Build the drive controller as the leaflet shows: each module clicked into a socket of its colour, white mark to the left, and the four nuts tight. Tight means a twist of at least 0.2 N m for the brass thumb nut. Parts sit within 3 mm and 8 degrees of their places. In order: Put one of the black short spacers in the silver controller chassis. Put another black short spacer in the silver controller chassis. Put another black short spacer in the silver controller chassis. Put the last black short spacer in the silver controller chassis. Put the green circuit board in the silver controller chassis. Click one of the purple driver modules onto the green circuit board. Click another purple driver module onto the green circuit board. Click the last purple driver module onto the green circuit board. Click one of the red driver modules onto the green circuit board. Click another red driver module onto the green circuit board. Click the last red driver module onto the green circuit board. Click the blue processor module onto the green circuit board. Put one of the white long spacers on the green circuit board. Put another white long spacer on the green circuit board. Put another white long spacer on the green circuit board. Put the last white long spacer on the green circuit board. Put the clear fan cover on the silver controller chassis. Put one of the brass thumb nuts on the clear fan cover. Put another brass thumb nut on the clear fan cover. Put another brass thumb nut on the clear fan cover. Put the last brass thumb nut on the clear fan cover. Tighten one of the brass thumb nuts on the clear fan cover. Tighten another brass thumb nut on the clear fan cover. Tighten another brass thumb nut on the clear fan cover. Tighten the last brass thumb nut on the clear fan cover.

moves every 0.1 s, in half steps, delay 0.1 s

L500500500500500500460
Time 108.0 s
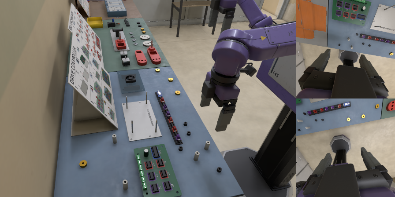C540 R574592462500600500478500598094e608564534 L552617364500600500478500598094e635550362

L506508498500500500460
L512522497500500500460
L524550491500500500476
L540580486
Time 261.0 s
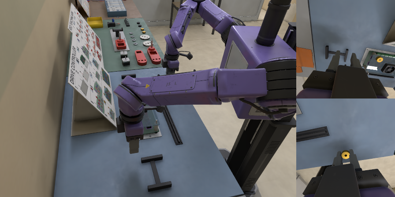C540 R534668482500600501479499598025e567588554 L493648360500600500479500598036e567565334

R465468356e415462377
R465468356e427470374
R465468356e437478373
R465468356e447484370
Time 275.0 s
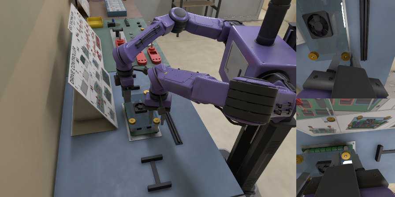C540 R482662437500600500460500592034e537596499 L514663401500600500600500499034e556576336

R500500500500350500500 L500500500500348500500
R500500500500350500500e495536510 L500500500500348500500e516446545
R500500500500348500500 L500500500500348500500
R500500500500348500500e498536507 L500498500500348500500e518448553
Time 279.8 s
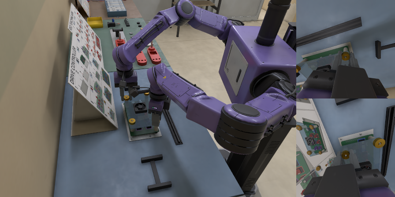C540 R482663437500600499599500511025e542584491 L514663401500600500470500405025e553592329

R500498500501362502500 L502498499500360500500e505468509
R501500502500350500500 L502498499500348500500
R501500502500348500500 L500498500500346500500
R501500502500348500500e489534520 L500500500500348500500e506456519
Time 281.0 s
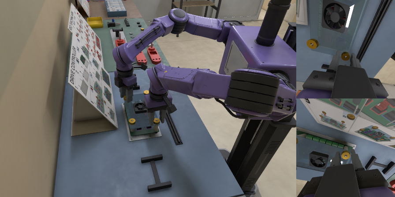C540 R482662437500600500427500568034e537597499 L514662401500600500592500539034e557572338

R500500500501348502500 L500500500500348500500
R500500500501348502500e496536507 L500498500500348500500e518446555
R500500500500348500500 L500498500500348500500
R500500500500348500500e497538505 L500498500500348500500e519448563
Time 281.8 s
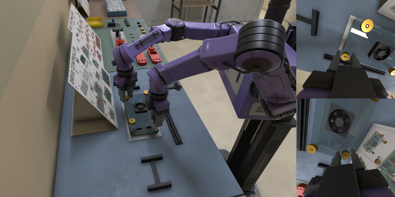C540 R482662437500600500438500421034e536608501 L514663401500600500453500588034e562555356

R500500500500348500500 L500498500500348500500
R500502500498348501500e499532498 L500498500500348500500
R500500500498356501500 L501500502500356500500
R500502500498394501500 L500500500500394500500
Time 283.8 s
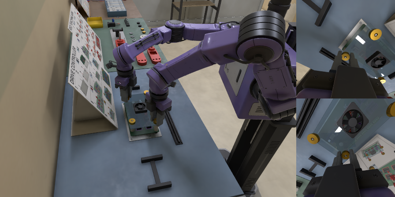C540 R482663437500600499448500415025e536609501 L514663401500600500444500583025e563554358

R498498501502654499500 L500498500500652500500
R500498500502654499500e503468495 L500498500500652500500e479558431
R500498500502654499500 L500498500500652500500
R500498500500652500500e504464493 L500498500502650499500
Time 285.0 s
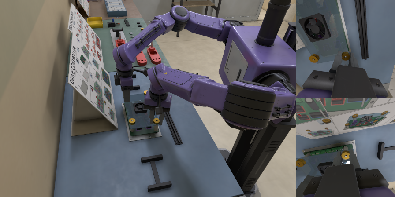C540 R482663437500600500490500599025e538592498 L514663401500600500595500469025e555580333

R500498500500652500500 L500498500502652499500
R500498500500652500500e512468476 L500498500500652500500
R500498500502652499500 L500498500500652500500
R500498500502652499500e513474473 L500498500500652500500e495544485
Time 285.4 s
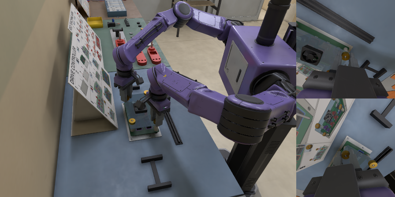C540 R482663437500600500567500575025e540587494 L514663401500600500541500409025e554587330

R500498500502636499500 L500498500500636500500
R500498500500560500500 L500498500500560500500
R500498500500470500510 L500498500500470500510
R500498500500396500509e489520520 L500498500500396500509e506474505
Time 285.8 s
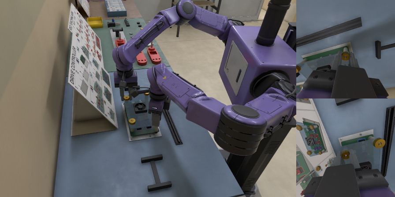C540 R482663437500600500599500511025e542583490 L514663401500600500470500405025e553592329

R500498500500362500500 L502498499500360500500
R499500502500352500500e486534529 L502500499500350500500
R500500500500348500500 L500500500500348500500
R500500500500348500500e487536527 L500500500500348500500e507460517
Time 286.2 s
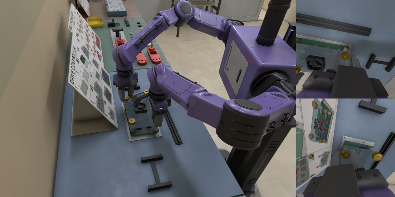C540 R482662437500600500574500567034e540586493 L514662401500600500531500405034e554588330

R500500500500348500500 L500500500500348500500
R500500500500348500500e492534521 L500500500500348500500
R500500500500348500500 L501500502500348500500
R501500502500348500500e491538519 L501498502500348500500e510452526
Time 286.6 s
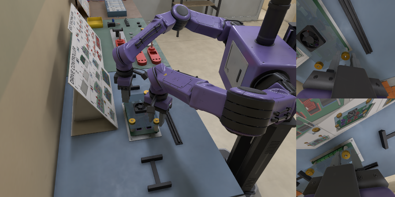C540 R482662437500600500501500600034e538592497 L514663401500600500591500459034e555581333

R501500502500348500500 L502498501500348500500
R500500500500348500500 L500498500500348500500e512452532
R500500500500348500500 L500500500500348500500
R500500500500348500500e494536508 L500500500500348500500
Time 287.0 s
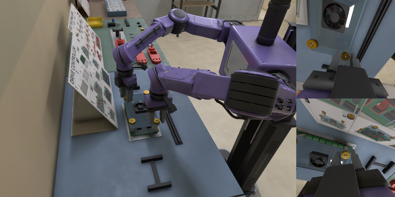C540 R482663437500600500427500568034e537597499 L514662401500600500592500539034e557573338

R500500500500348500500 L500498500500348500500
R500500500500348500500e496538507 L500498500500348500500e517446551
R500500500500348500500 L500498500500348500500
R500500500498348501500e498538509 L500500500502348499500
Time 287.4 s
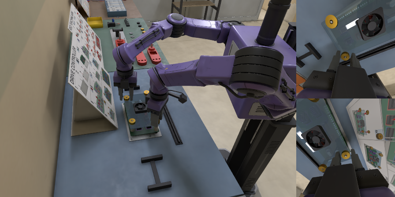C540 R482663437500600500400500492034e536602500 L514662401500600500533500594034e559564345

R500500500498348501500 L500500500502348499500
R501500502498348501500e499536504 L500500500500348500500e523454570
R501500502500348500500 L500498500499350498500
R501500502501348502500e499532498 L500498500500350500500
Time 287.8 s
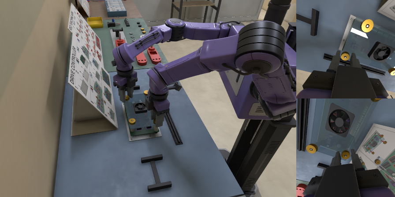C540 R482663437500600500439500421034e536608501 L514663401500600500453500588034e562556356

R500500500501348502500 L500498500500350500500
R500500500500348500500e501534498 L500500500500348500500e525470582
R500500500500356500500 L500498500500356500500
R500500500500396500500 L500500500500394500500
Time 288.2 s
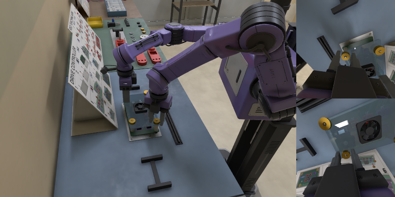C540 R482662437500600500517500401034e536613501 L514662401500600500403500525034e566550368

R500502500500440500500 L499500498500440500500
hold
hold
hold
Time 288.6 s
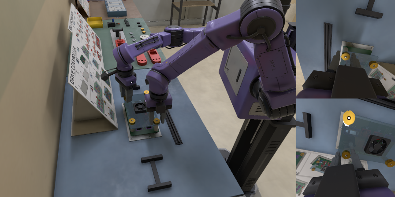C540 R482663437500600500559500419034e536615501 L514662401500600500402500479034e568548376

hold
R500498500500546500466e500496500 L501500502500546500466
R500498500500592500500 L501500502500592500500e484512446
R500498500500632500500 L500500500500632500500
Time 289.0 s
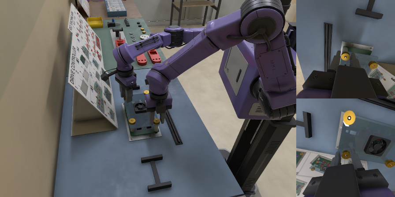C540 R482663437500600500557500418026e536615501 L514662401500600500402500481025e568548375

R498498501501648502500e500470506 L500500500500648500500
R498498501501652502500 L500500500500652500500
R498498501500654500500e501468502 L500500500502654499500e474540412
R498498501500654500500 L500500500502652499500
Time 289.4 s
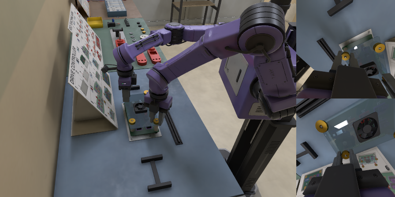C540 R482663437500600500487500401025e536611501 L514662401500600499415500553025e565552364

R498498501500654500500e501468498 L500500500502652499500e474552414
R498498501500652500500 L500500500502652499500
R498498501502652499500e503468495 L500500500500652500500e478558425
R498498501502652499500 L500498500500652500500
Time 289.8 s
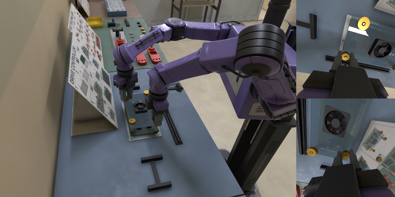C540 R482663437500600499418500443025e536606501 L514663401500600500482500598025e561559351

R500498500502654499500e504468493 L500498500500650500500
R500498500500654500500 L500498500502652499500
R500498500500654500500 L500498500502652499500e485560450
R500498500500652500500 L500498500502652499500
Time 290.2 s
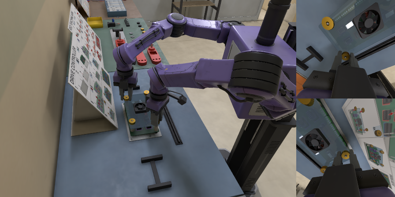C540 R482663437500600500403500522025e537601500 L514663401500600500560500580025e558567342

R500498500500652500500e505466488 L500498500500650500500e488558460
R500498500500652500500 L500498500500650500500
R500498500500652500500e506470486 L500498500500652500500
R500498500500652500500 L500498500500652500500
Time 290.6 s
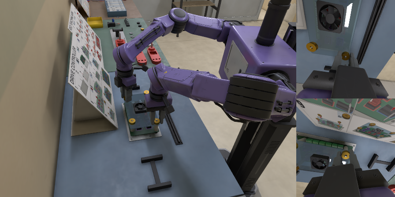C540 R482663437500600500451500587025e538595499 L514663401500600500600500510025e556576335

R500498500500652500500e509468483 L500498500500652500500e493548475
R500498500500652500500 L500498500500652500500
R500498500500652500500e510468478 L500498500502652499500
R500498500500652500500 L500498500502652499500
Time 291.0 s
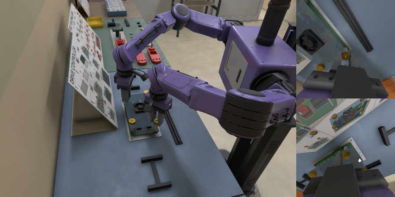C540 R482663437500600500531500595025e539590496 L514663401500600500574500433025e554584332

R500498500500652500500e512470476 L500498500502652499500e495544483
R500498500500652500500 L500498500500652500500
R500498500502638499500 L500498500501636502500
R500498500502560499500e505492488 L500498500501560502500
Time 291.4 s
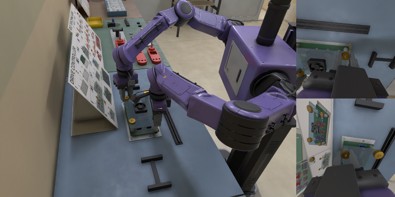C540 R482663437500600500591500542025e541585493 L514663401500600500501500400025e553590329

R500498500500470500510 L500498500500470500510e502496499
R500498500500396500509 L500498500500396500509
R500498500500362500500 L500498500500362500500
R500498500500350500500e488530524 L502500499500350500500e505462511
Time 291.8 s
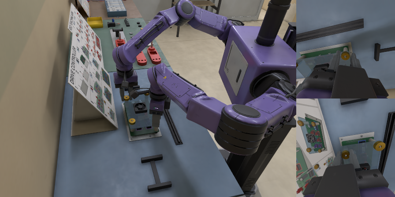C540 R482663437500600500595500532025e541585492 L514662401500600500491500400034e553591329

R500498500500348500500 L502500499500348500500
R500498500500348500500e487536525 L502500499500348500500
R500500500500348500500 L500500500500348500500
R500500500500348500500 L500500500500348500500e508456521
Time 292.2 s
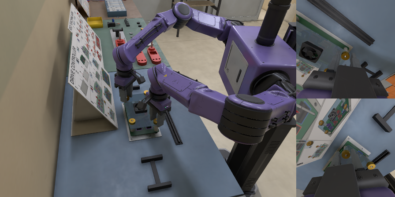C540 R482663437500600500541500591034e539589495 L514662401500600500567500425034e554585331

R500500500500348500500 L500500500500348500500
R500500500500348500500e492538517 L500500500500348500500e509456524
R500500500500348500500 L500498500500348500500
R500500500500348500500 L500498500500348500500
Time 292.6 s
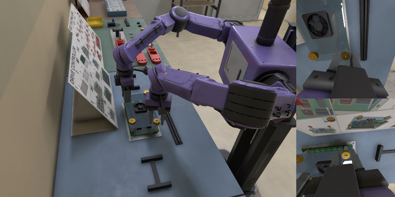C540 R482663437500600500460500592034e538594498 L514663401500600500600500499034e556577335

R501500502500348500500e493536512 L500498500500348500500e511448536
R501500502500348500500 L500500500500348500500
R500500500500348500500e497540511 L500500500502348499500
R500500500500348500500 L500500500500348500500
